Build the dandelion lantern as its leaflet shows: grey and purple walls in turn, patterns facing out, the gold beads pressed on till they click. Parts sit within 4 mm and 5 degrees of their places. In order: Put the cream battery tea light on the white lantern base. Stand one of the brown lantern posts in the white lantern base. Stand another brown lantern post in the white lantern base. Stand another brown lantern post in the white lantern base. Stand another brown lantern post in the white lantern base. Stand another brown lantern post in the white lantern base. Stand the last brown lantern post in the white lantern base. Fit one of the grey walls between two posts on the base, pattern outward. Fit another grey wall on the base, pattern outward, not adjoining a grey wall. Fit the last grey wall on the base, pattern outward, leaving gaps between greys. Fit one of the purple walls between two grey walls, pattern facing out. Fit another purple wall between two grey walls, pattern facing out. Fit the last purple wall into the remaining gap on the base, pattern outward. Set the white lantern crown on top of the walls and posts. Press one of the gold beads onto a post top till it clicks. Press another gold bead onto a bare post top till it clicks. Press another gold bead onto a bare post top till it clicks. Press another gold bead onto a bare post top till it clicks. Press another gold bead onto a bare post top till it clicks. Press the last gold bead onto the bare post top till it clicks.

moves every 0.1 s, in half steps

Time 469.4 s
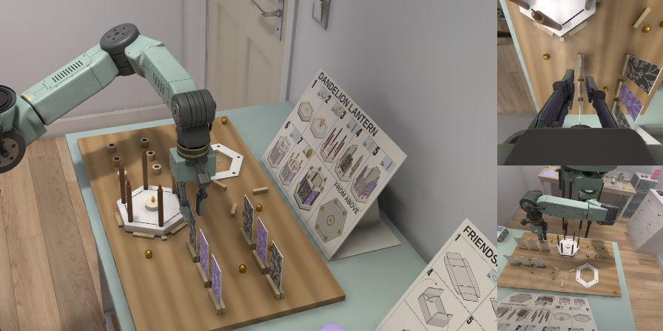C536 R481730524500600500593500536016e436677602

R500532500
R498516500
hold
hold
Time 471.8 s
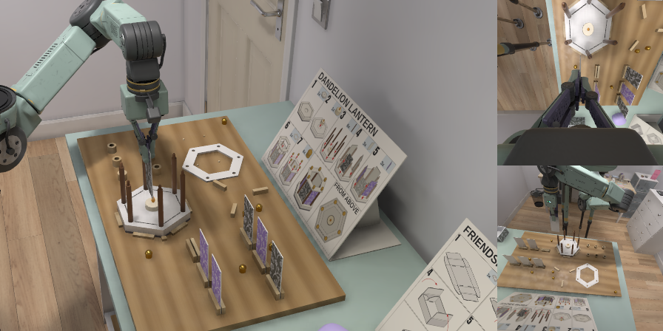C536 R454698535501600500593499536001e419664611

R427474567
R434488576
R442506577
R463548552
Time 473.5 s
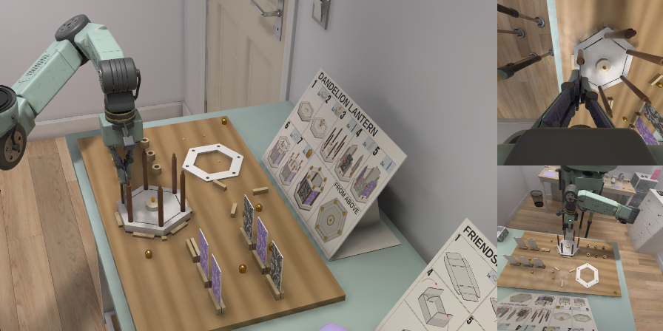C536 R440728551500600500593500536001e403685631

R500508500
R500508500
hold
hold
hold
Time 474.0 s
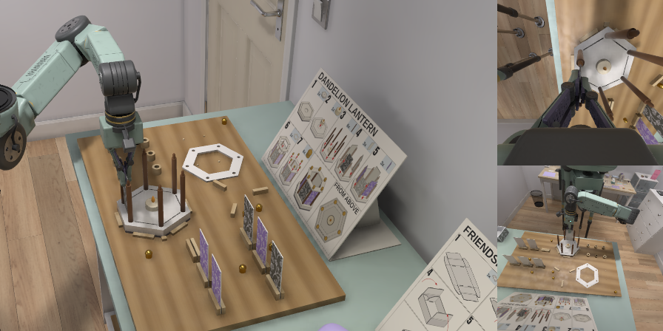C536 R440729551500600500593500536001e403686632

R500510500
R500520500
R500520500
R500514500
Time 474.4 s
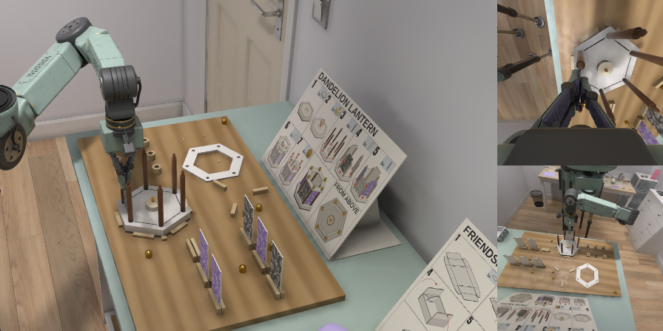C536 R440732551500600500593500536001e403687632

hold
R500502500
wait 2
R500502500500500500530
hold
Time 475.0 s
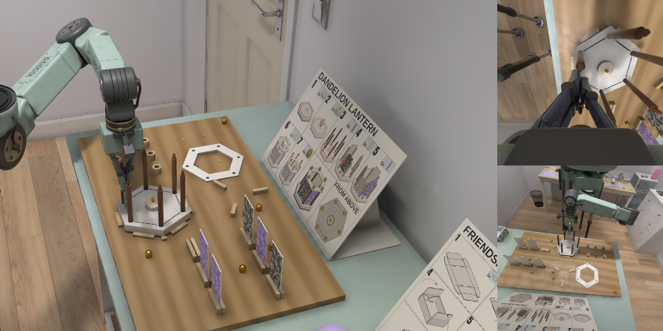C536 R440733551500600500593500536001e403687632

hold
hold
hold
hold
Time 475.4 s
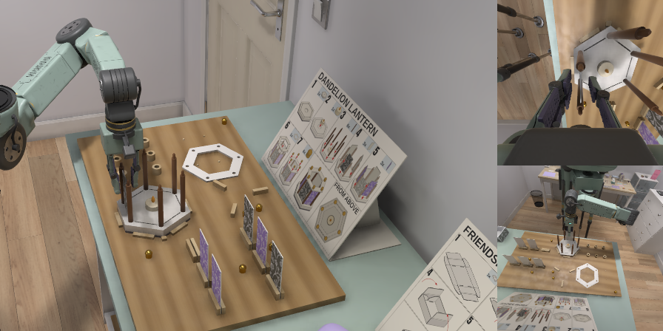C536 R440733551500600500593500536034e403688632

hold
hold
R500484500
R500456500
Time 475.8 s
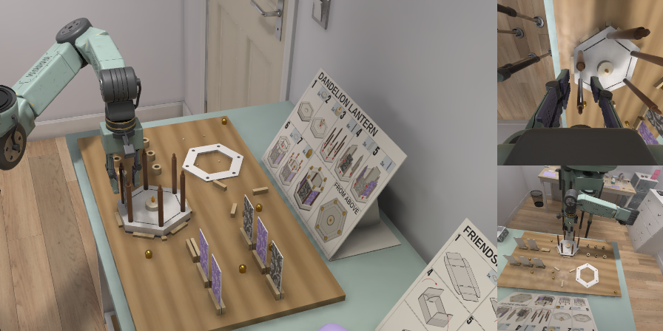C536 R440732551500600500593500536036e403687632

R512436498
R535432490
R565448484
R588468477
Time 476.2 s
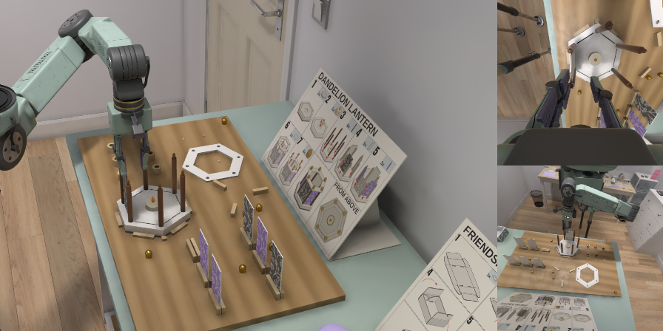C536 R448718550500600500593500536036e408680627

R600486474
R604496475
R604500475
R604502473
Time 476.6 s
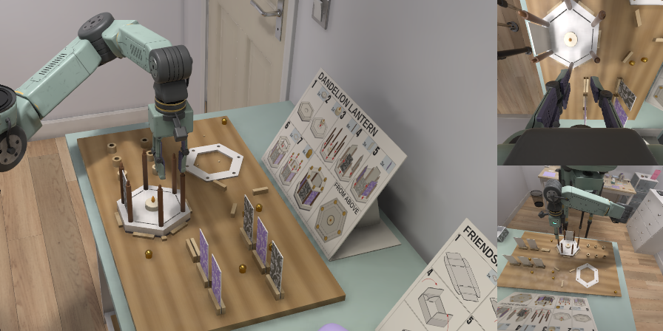C536 R467716545499600500593501536036e422677617

R606506473
R604510473
R604514473
R604520475
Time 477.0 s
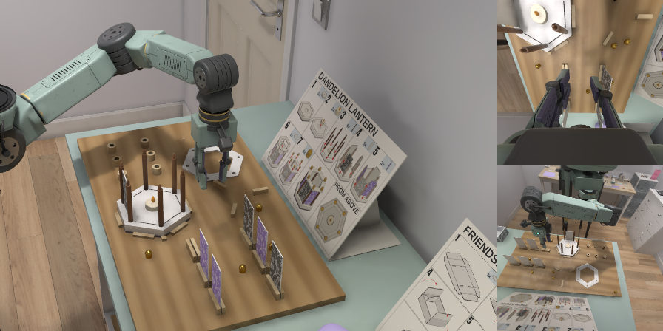C536 R490717539499600500593501536036e436678604

R589526479
R563532484
R535528490
R514514498
